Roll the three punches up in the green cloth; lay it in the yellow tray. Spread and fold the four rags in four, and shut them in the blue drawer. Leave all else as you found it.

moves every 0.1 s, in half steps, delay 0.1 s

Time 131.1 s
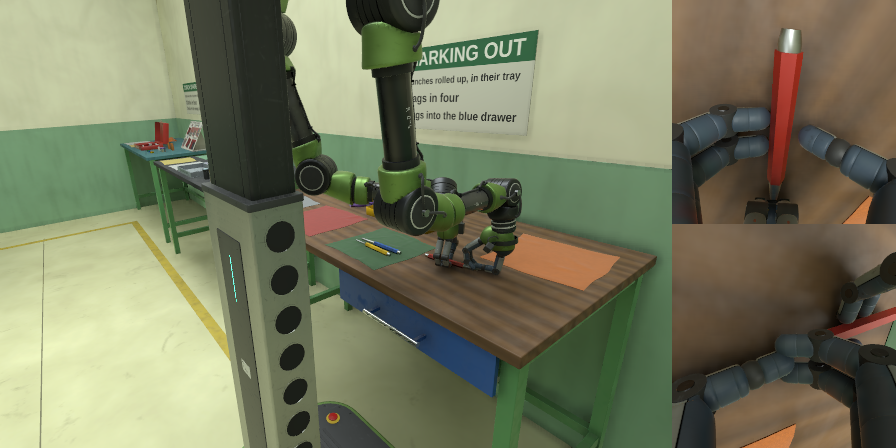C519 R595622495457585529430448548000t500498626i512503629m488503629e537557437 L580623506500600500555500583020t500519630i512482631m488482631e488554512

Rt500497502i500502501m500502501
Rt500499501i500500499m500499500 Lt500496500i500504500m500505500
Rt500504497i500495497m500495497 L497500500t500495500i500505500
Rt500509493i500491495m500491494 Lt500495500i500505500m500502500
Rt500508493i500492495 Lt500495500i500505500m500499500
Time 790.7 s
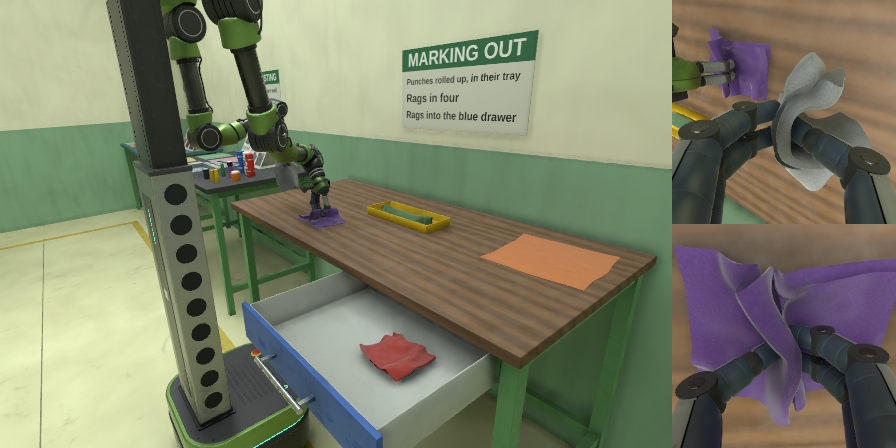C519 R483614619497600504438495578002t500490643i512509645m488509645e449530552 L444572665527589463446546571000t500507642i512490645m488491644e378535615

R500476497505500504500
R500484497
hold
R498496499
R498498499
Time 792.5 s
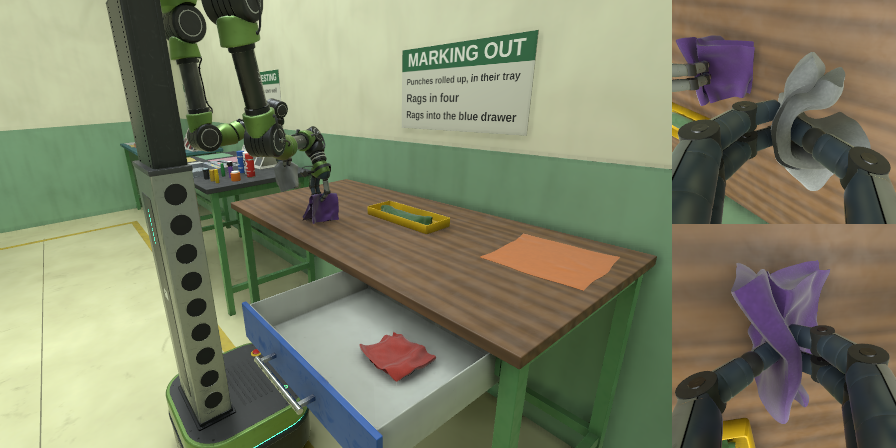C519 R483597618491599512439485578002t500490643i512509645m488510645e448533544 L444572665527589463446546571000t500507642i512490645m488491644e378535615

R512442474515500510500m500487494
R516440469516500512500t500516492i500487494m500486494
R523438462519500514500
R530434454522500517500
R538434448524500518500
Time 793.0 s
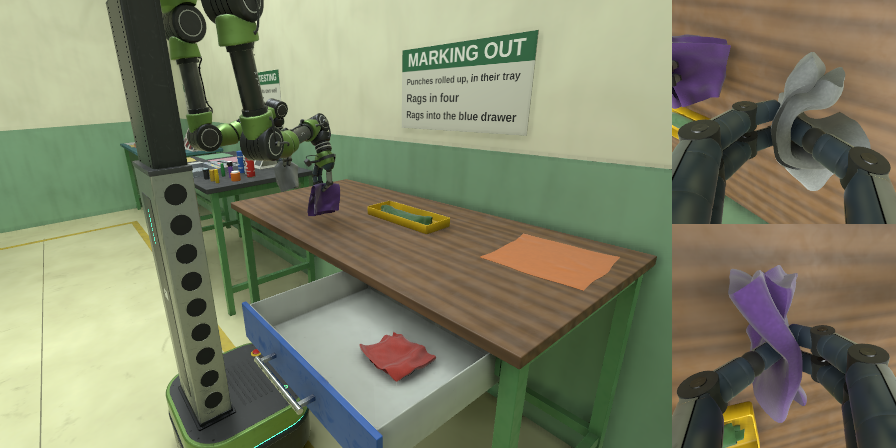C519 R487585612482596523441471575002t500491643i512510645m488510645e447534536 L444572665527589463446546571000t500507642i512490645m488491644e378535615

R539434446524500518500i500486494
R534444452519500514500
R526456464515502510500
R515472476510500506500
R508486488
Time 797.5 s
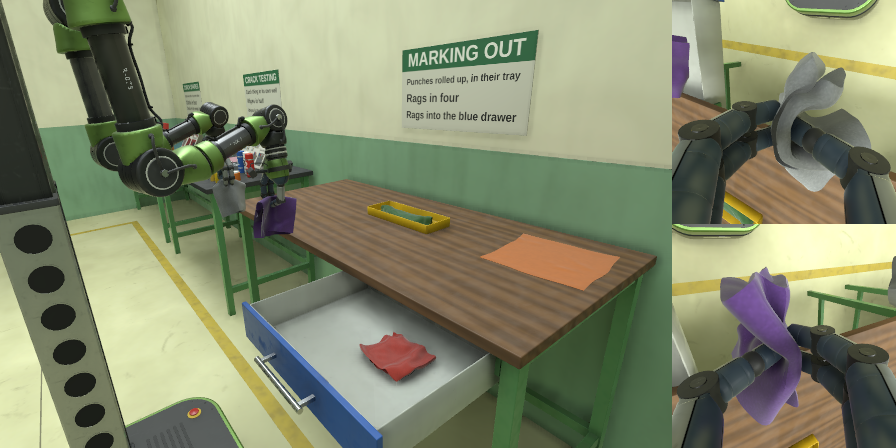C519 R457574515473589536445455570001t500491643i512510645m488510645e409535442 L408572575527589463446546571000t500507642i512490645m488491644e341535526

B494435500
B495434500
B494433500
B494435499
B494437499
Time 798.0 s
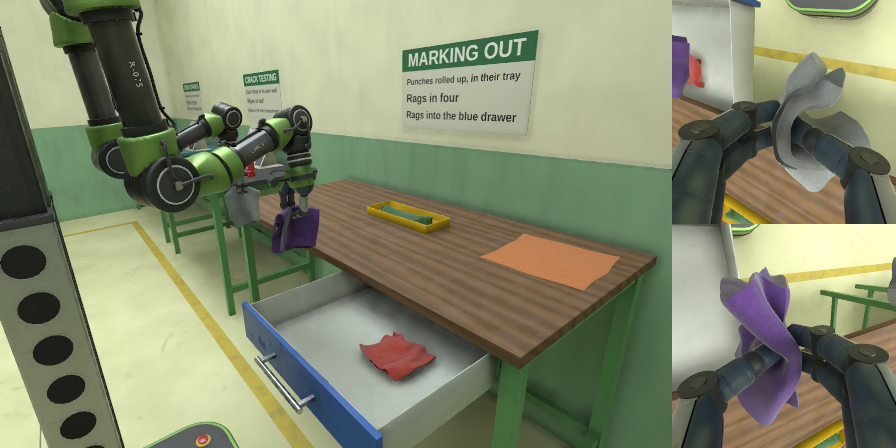C519 R476574485473589536445455570001t500491643i512510645m488510645e428535411 L427572545527589463446546571000t500507642i512490645m488491644e359535496

B495442499
B495447500
B496453500
B496461500
B497469500
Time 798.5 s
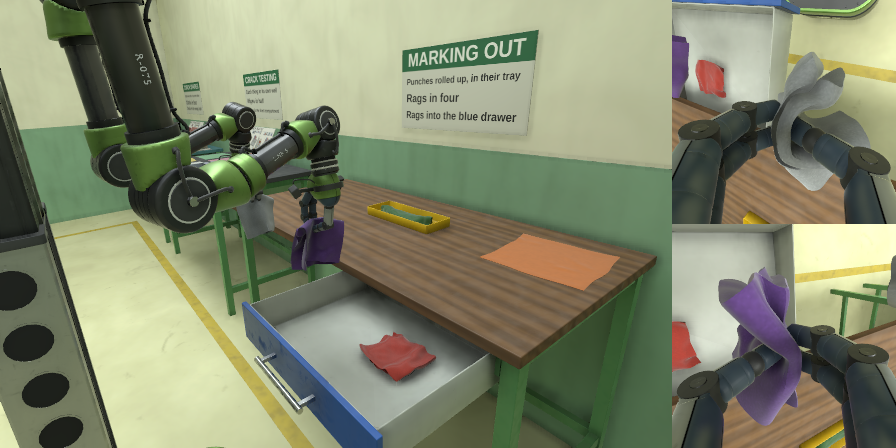C519 R490574461473589536445454570001t500491643i512510645m488510645e442535388 L441572521527589463446545571000t500507642i512490645m488491644e374535473

B498478500
B499487500
hold
hold
hold
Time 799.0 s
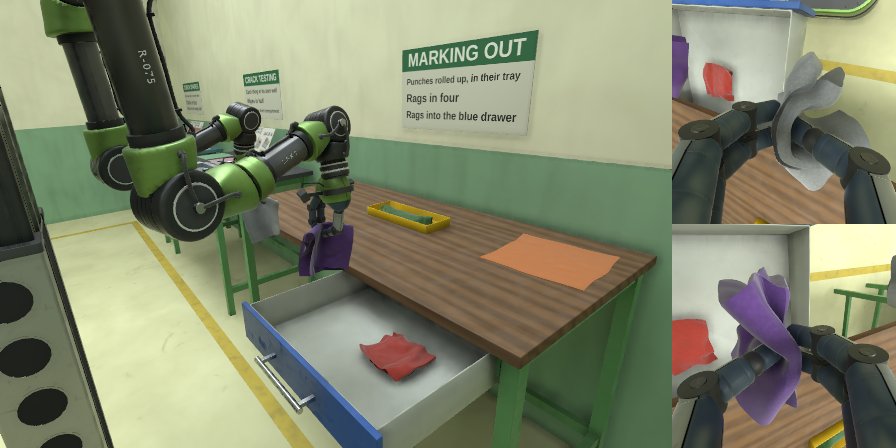C519 R493574456473589536445455570001t500491643i512510645m488510645e445535382 L444572516527589463446546571000t500507642i512490645m488491644e377535467

hold
hold
hold
hold
hold
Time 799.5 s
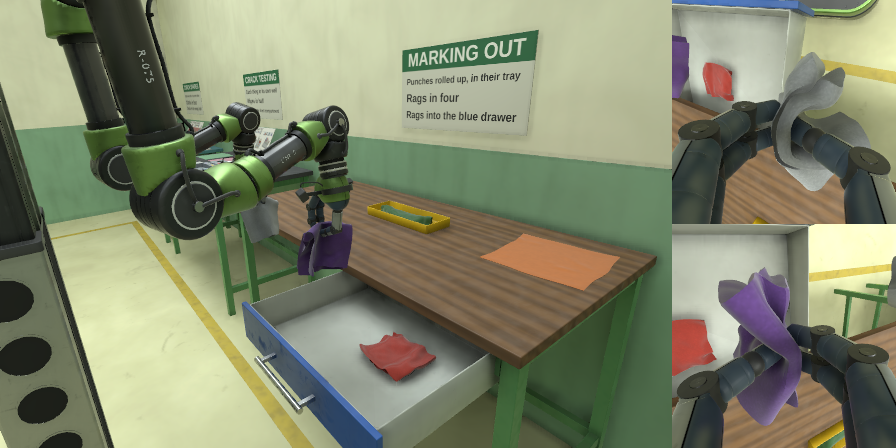C519 R493574456473589536445455570001t500491643i512510645m488510645e445535382 L444572516527589463446546571000t500507642i512490645m488491644e377535467

hold
hold
hold
hold
hold
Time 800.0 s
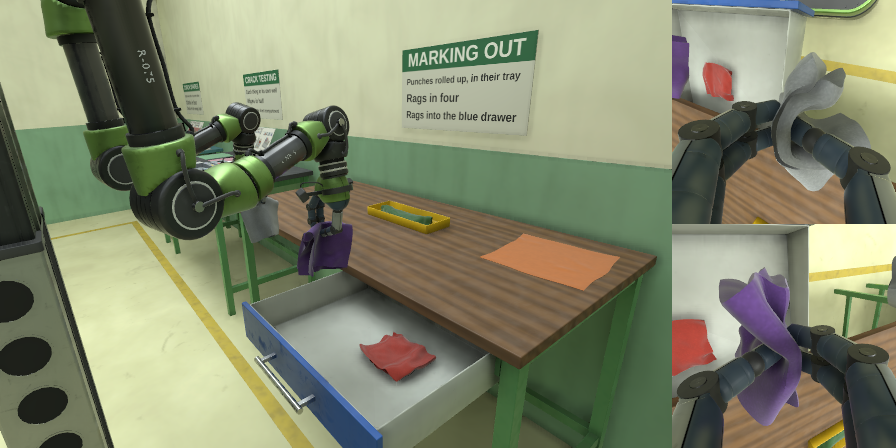C519 R493574456473589536445455570001t500491643i512510645m488510645e445535382 L444572516527589463446546571000t500507642i512490645m488491644e377535467

hold
hold
R498502499 L498502499
R498512499e502514501 L498512499e502514501
R498530499e502530501 L498528499e502530501
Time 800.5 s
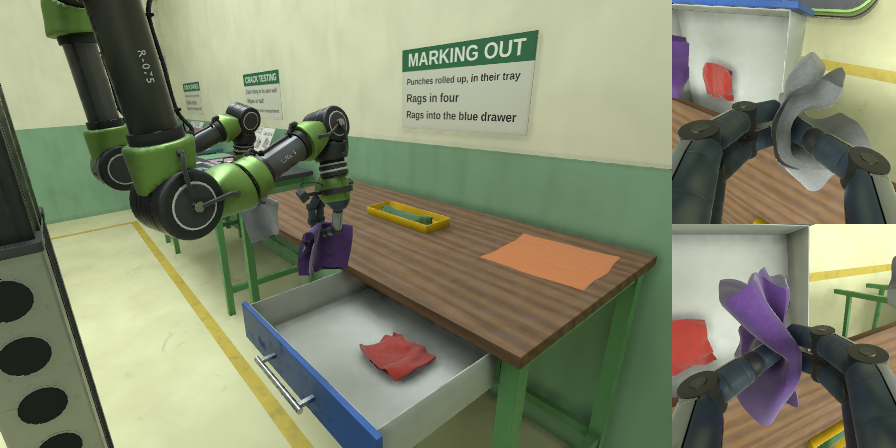C519 R493575456473589536445455570001t500491643i512510645m488510645e445535382 L444572516527589463446546571000t500507642i512490645m488491644e377535467

R498548499e500546500 L498548499e500546500
R498562499e498554499 L498562499e498554499
R498566499e498556499 L498566499e498556499
R498562499e500556500 L498562499e500556500
R498554499e500556500 L498554499e500556500
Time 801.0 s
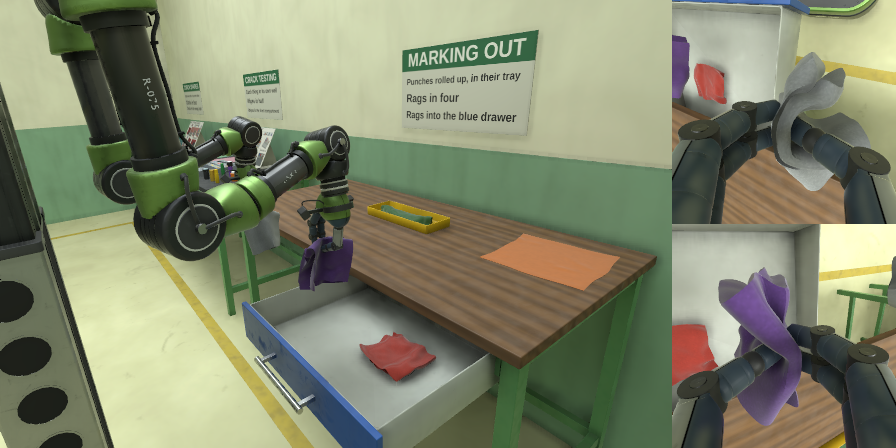C519 R493586456473589536445455570001t500491643i512510645m488510645e445545382 L444584516527589463446546571000t500507642i512490645m488491644e377545467

R498554499e502556501 L498554499e500556500
R500552497e502556501 L498552499e502556501
R500552497e502556501 L498554499e502556501
R500546497e502556501 L498546499e503556503
R498532499e503548503 L498534499e503548503
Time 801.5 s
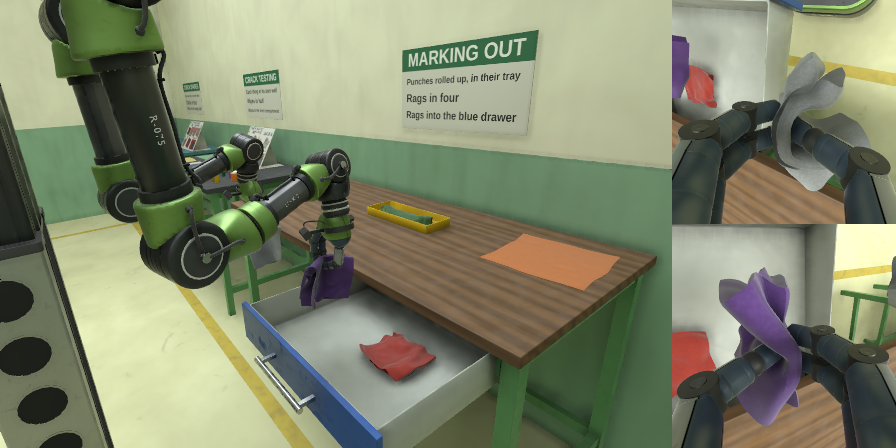C519 R493597456473589536445455570001t500491643i512510645m488510645e445556382 L444595516527589463446546571000t500507642i512490645m488491644e377556467

hold
hold
hold
hold
hold
R498504511 L497498500
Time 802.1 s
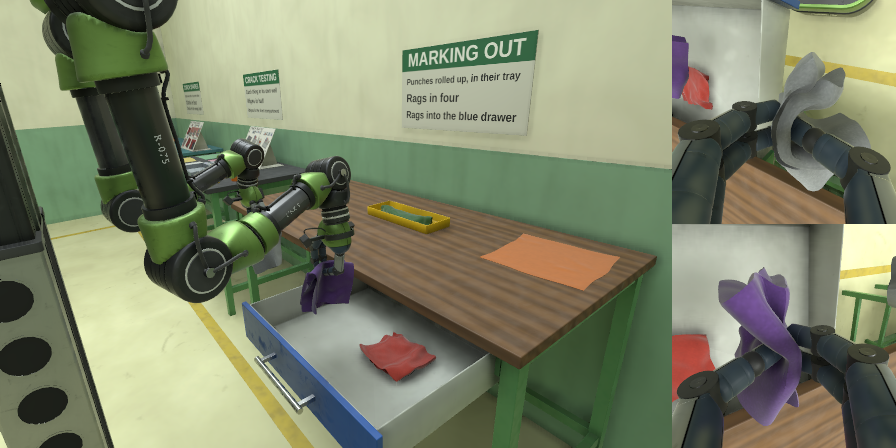C519 R493599456473589536445455570001t500491643i512510645m488510645e445560382 L444597516527589463446546571000t500507642i512490645m488491644e377560467

R496508529498500499500 L495496503
R494512553497500497500 L493494508
R492516570495500496500 L489494512
R489516583495502496500 L488494514
R488518587494502498500 L487494515
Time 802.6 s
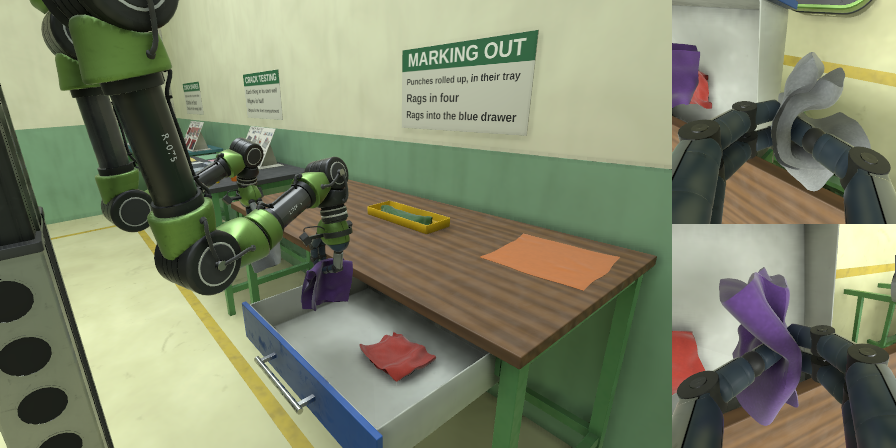C519 R492602466474590534445457571001t500491643i512510645m488510645e448559389 L443596518527589463446546571000t500507642i512490645m488491644e377560468

R489518589495502496500 L488492514
R489518589495500496500 L488492514
R490520587495500496500 L488492514
R490522587495500496500 L485492514
R491530580494502495500 L484494518
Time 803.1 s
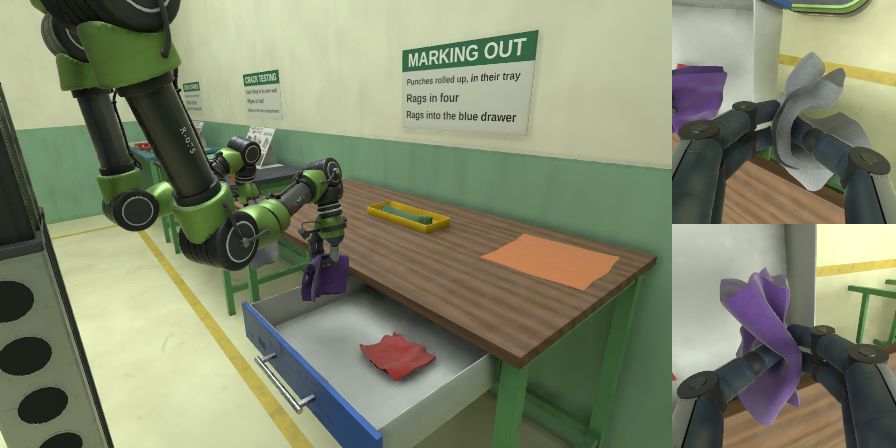C519 R490606483477592531444461573001t500491643i512510645m488510645e453555403 L440595521527589463447546571000t500507642i512490645m488491644e378560468

R492542573492502493500 L483496520
R492554564491500492500 L480496523
R493562557491500492500 L480498523
R495558546492500493500 L482498521
R495546536494500495500 L486498517
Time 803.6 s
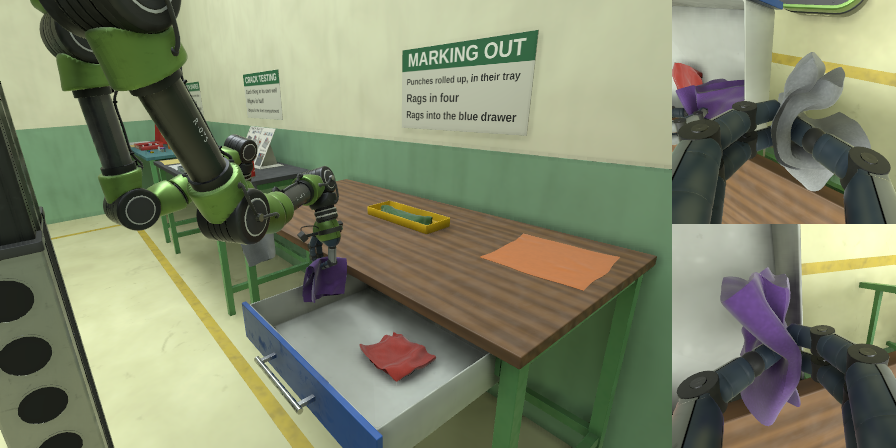C519 R488616497481595525443468576001t500491643i512510645m488510645e456549416 L437594526527589463447546571000t500507642i512490645m488491644e378560469

R499528520
L495498503
R499504502
hold
hold
hold
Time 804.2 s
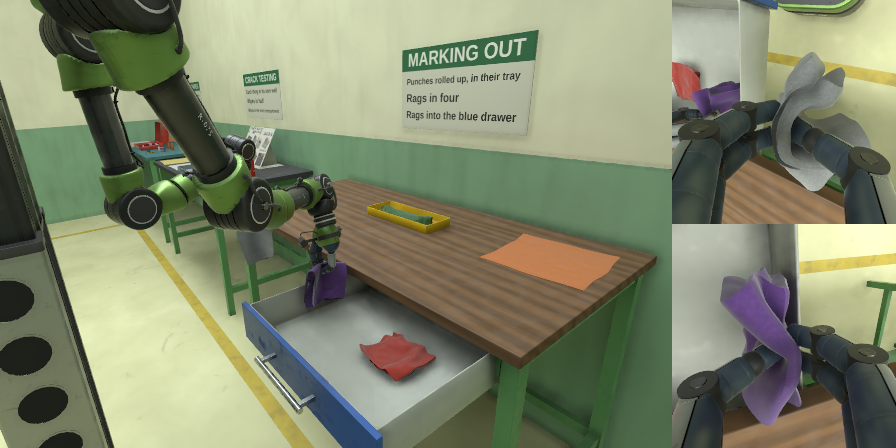C519 R488620500482596524442470576001t500491643i512510645m488510645e457547420 L436594527527589463446546571000t500507642i512490645m488491644e378560470

hold
hold
R501498496 L501498496
hold
hold
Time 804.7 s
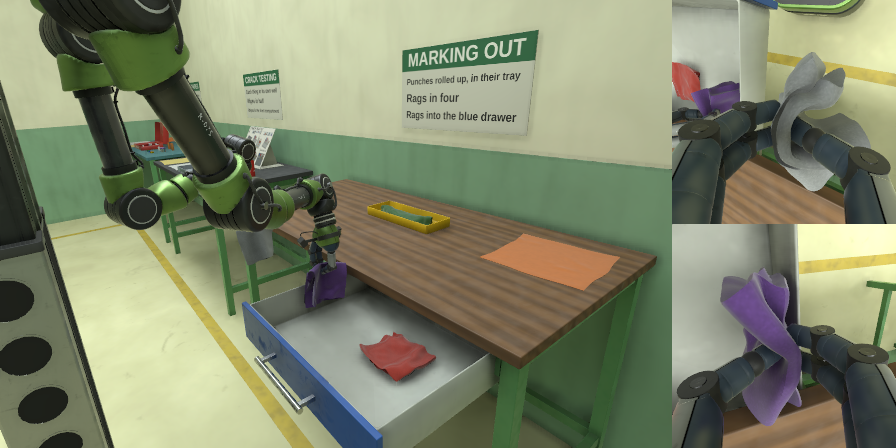C519 R488620500482596524442470576001t500491643i512510645m488510645e457547420 L436594527527589463446546571000t500507642i512490645m488491644e378560470

hold
hold
hold
hold
hold
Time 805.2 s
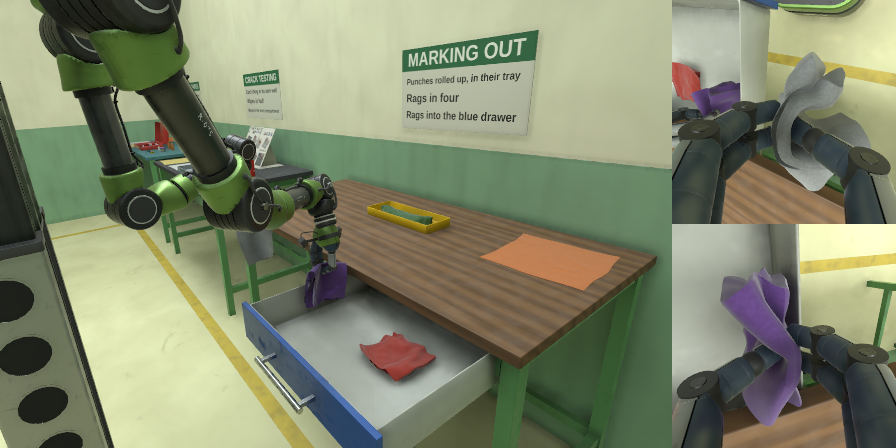C519 R488620500482596524442470576001t500491643i512510645m488510645e457547420 L436594527527589463446546571000t500507642i512490645m488491644e378560470

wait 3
R500508500
R500520500
R501534498
R504544498502500501500
R509550489505500504500
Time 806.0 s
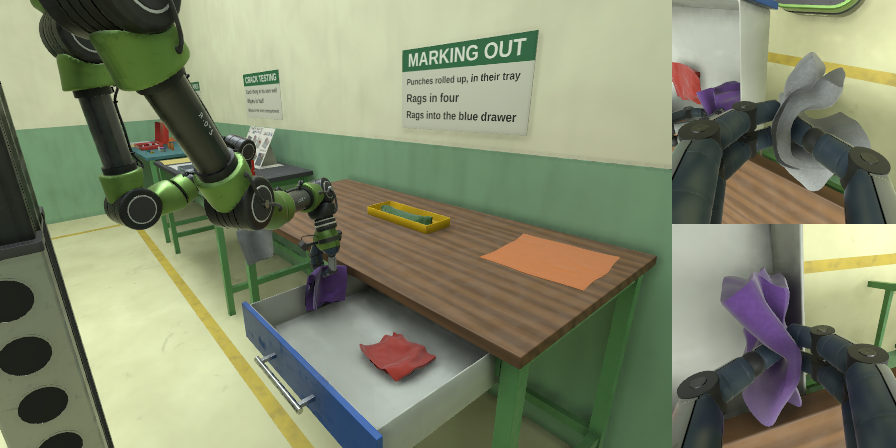C519 R489625500482595524442470576001t500491643i512510645m488510645e457546421 L436594527527589463446546571000t500507642i512490645m488491644e378560470

R516550482508500507500
R521548473512500508500
R525546469513502509500
R525546466513500509500
R526546464515500510500
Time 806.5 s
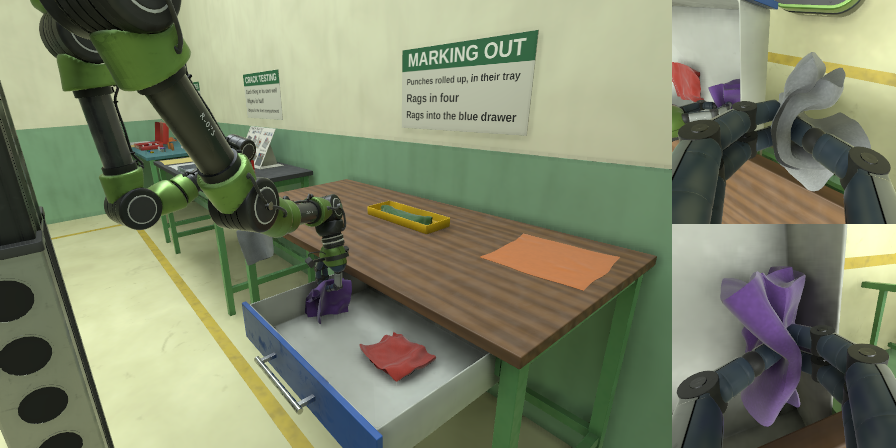C519 R493635496477593530444462574001t500491643i512510645m488510645e460547418 L436594527527589463446546571000t500507642i512490645m488491644e378560470

R527544463515500510500
R528542461516500512500
R528542461516500512500
R528540461518502510500
R528540461519502511500
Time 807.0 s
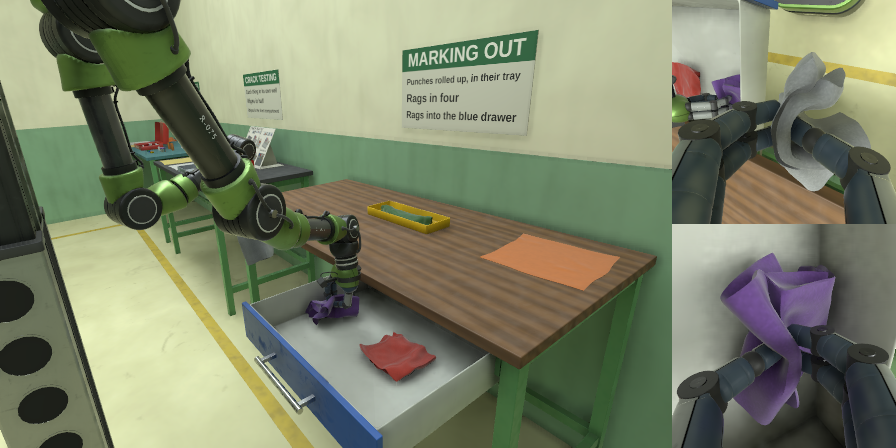C519 R498643489469587540448450569001t500491643i512510645m488510645e464549413 L436594527527589463446546571000t500507642i512490645m488491644e378560470

R528538461519502511500
R526532464516500512500
R522524472513500509500
hold
R506506490
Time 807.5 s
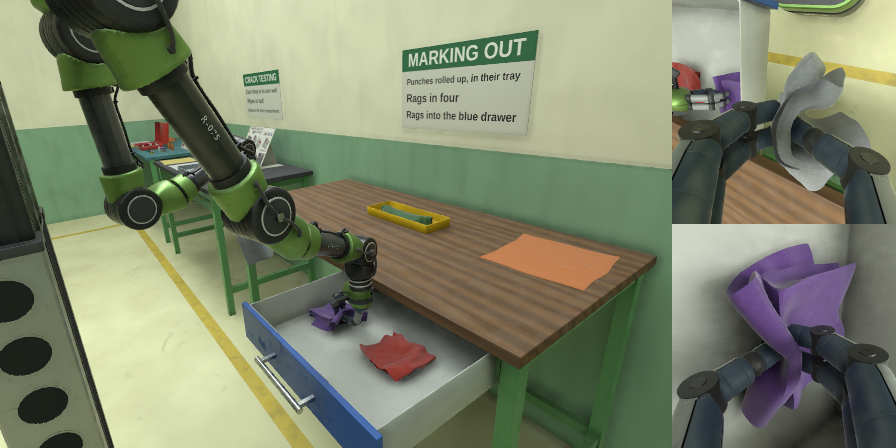C519 R503649483464580548452439564001t500491643i512510645m488510646e468549411 L436594527527589463446546571000t500507642i512490645m488491644e378560470

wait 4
Rt500515493i500487494m500486494
Rt500514493m500487494
Rt500511495i500490496m500489495
R500496497t500507497i500493497m500492497
Rt500506498i500494498m500494498
R500496497t500503500i500497499m500496499
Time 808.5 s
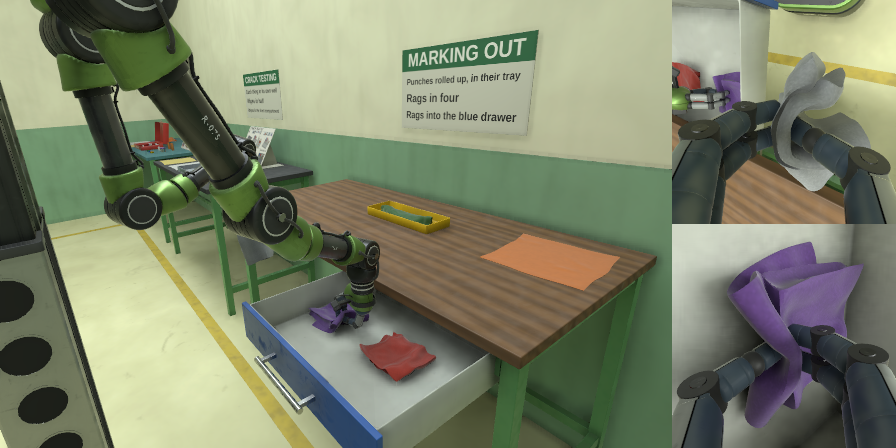C519 R503650483463579549452439563002t500491643i512510645m488510646e468549410 L436594527527589463446546571000t500507642i512490645m488491644e378560470

Rt500497501i500502500m500501500
Rt500493502i500505501m500505501
Rt500493502i500505501
hold
Rt500495500i500505500m500505500
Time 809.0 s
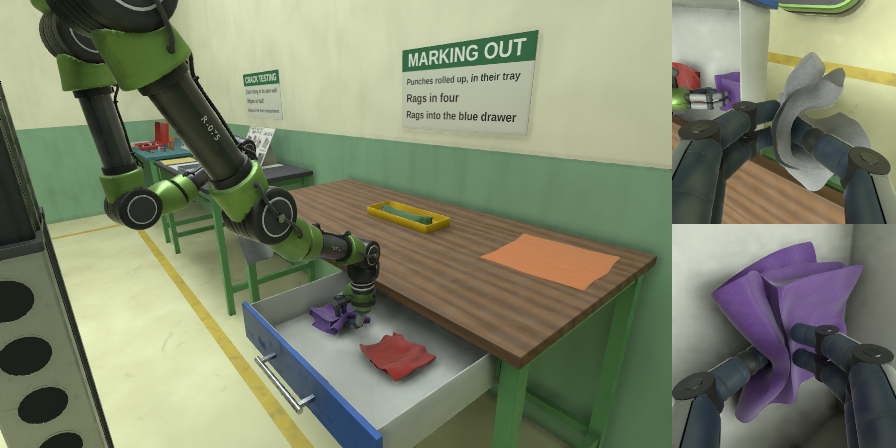C519 R503649483463579549452439563013t500484645i512515646m488514647e468549410 L436594527527589463446546571000t500507642i512490645m488491644e378560470

R500496497t500497500
Ri500503500
hold
Rt500497500i500503500m500503500
hold
R500498497
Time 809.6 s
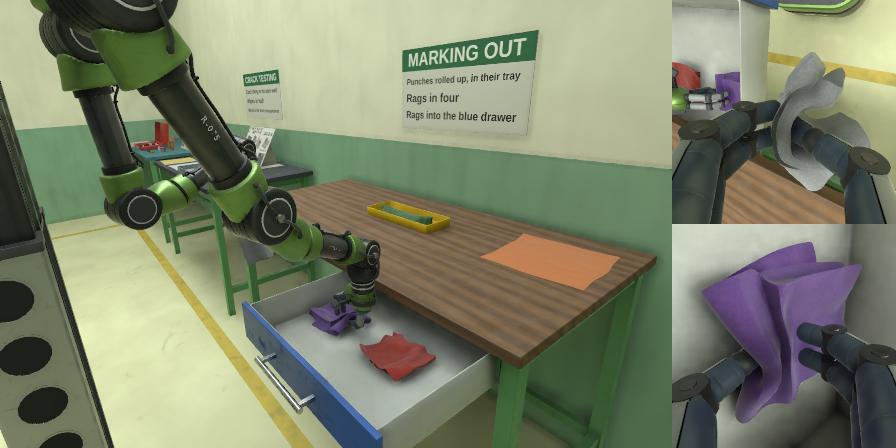C519 R504649483464579549452439563023t500479645i512520646m488520647e468549410 L436594527527589463446546571000t500507642i512490645m488491644e378560470

hold
Rt500497500i500503500m500503500
Rt500497500m500503500
R500496497
hold
Rt500498500i500502500m500502500
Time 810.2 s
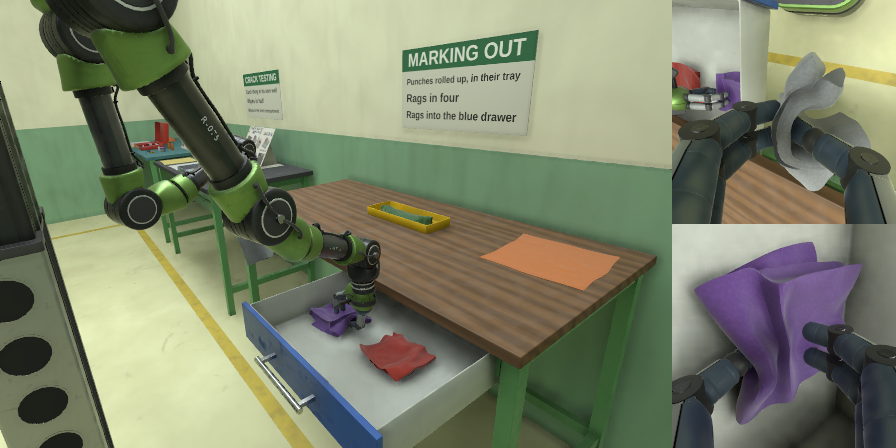C519 R504649482464579549452439563030t500476645i512523646m488523647e468549410 L436594527527589463446546571000t500507642i512490645m488491644e378560470

R504496493t500498500m500502500
R506496487t500498500i500502500m500502500
R514494478
R518492470t500499500i500502500m500502500
R522492466t500499500m500501500
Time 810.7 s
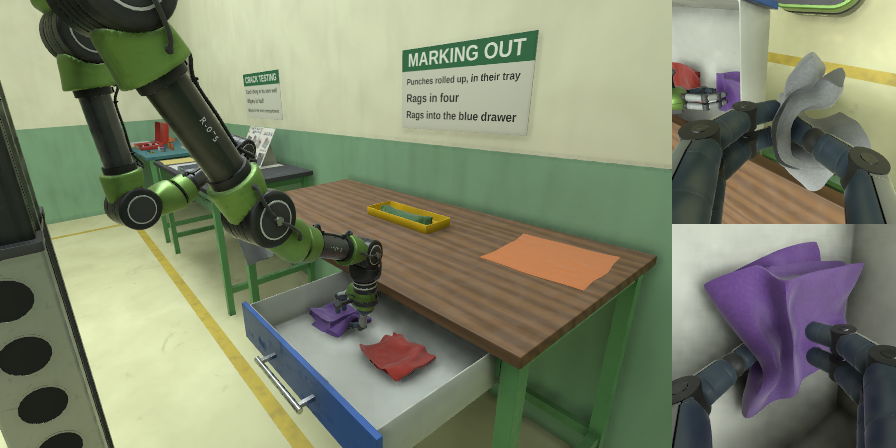C519 R506648480464579549452439563035t500473645i512525646m488526647e468550408 L436594527527589463446546571000t500507642i512490645m488491644e378560470

R523492464t500499500m500501500
R525490466t500499500
R520486467
R511466472494500498500
R500442479491500495500
